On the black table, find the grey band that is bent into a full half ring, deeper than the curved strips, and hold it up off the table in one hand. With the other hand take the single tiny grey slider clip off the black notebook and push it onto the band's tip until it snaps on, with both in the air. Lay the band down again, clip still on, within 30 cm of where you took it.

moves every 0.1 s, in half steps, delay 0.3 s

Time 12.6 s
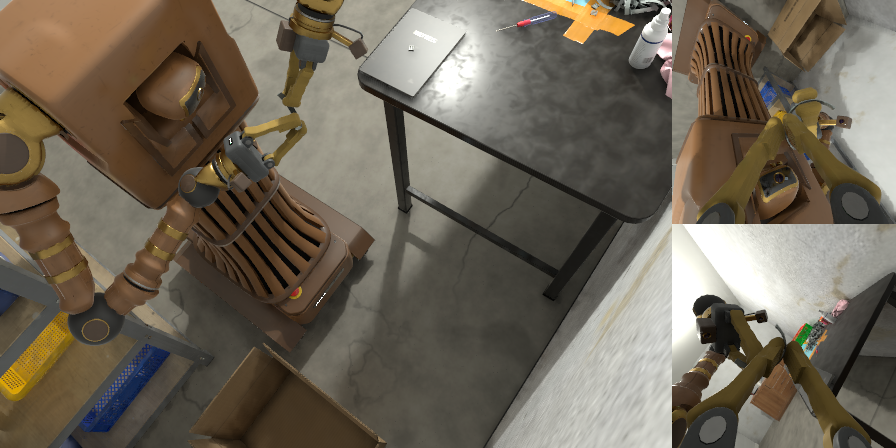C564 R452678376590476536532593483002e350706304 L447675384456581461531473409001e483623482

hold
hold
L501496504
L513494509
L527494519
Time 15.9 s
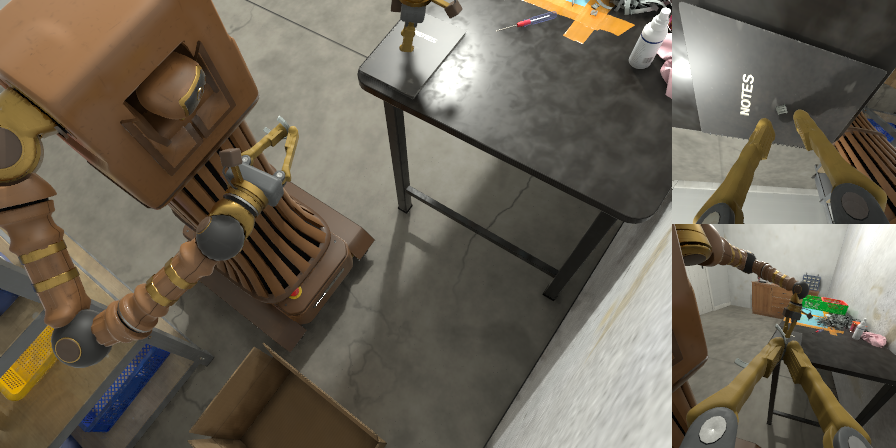C564 R448677373544508590589510455002e356692293 L498725457483599502487500401026e460651516

R494500495468484483500
R495500497477488486500
hold
hold
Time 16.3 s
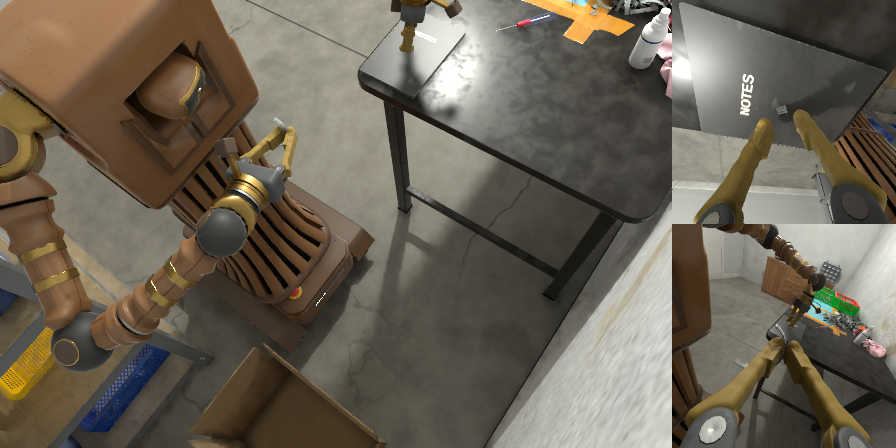C564 R447677371536523590593491465002e360686290 L498725457483599502487500401026e460651516

hold
R499498502
hold
L497500503500500500494
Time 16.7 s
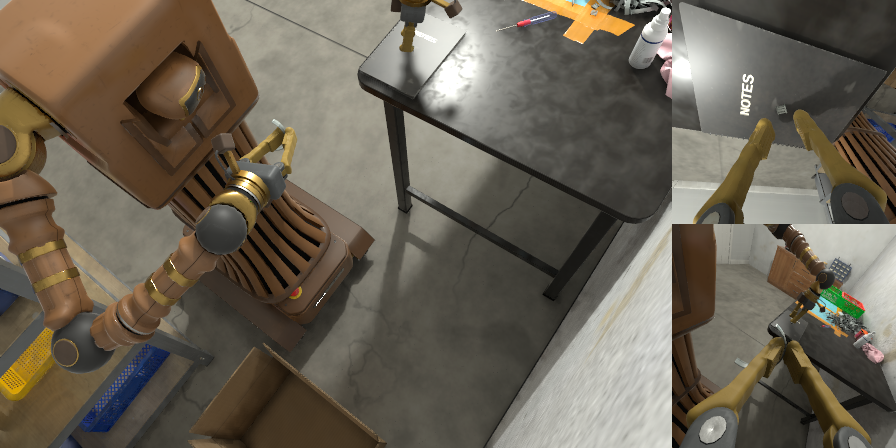C564 R446678371533528590594484470002e363684289 L498725457483599502487500401026e460651516

L497508503501504502500
L497518503501506502500
L497522503
L497520503500504500500
L497514503
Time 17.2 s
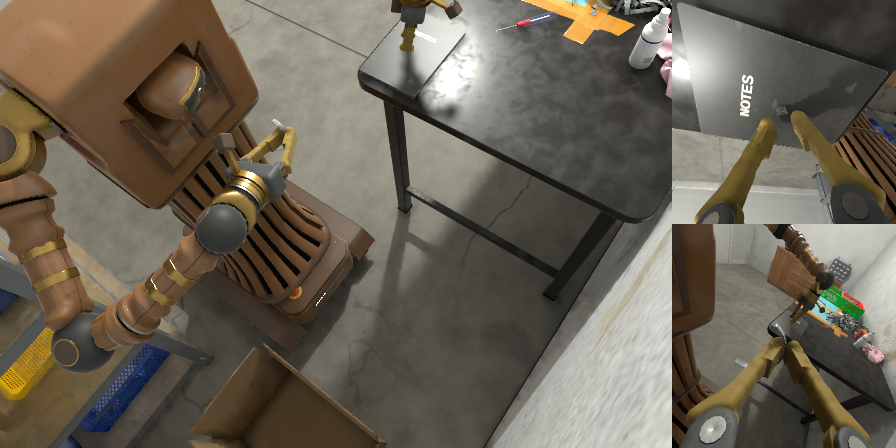C564 R447677371533528590594484470002e363684289 L498726457483598503486500401020e461651516

L497510503
L497506503
hold
hold
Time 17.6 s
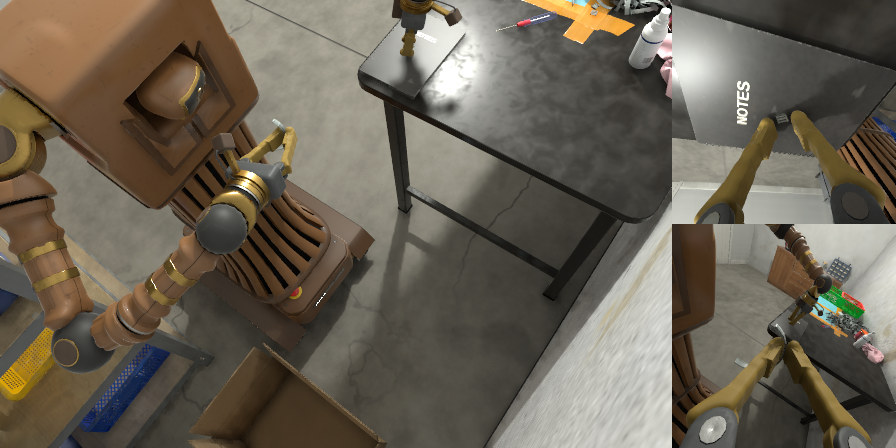C564 R447677371533528590594484470002e363684290 L498730457483598503484500401020e462650514

hold
L497502503500500500490
L497500503500500500490
L497500505500500500491
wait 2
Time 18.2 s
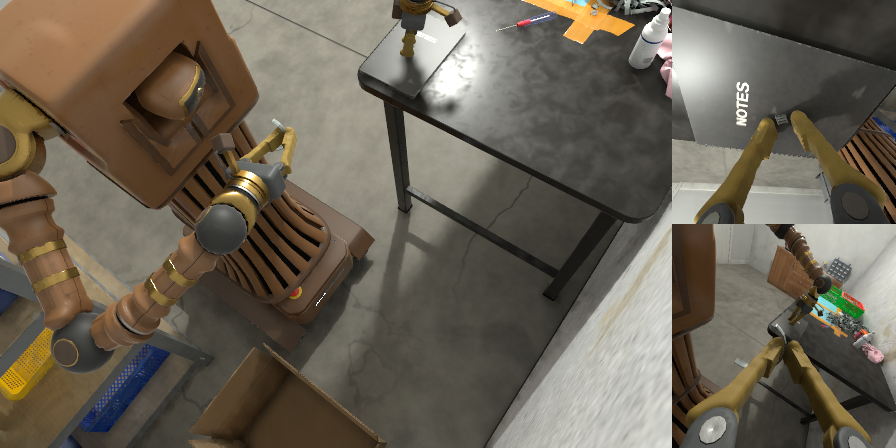C564 R446677371533528590594484470002e363684290 L499730456483599503484500401017e462650514

L497500503501500502497
L497500503501500502497
L497500503500500500497
L497500503500500500497
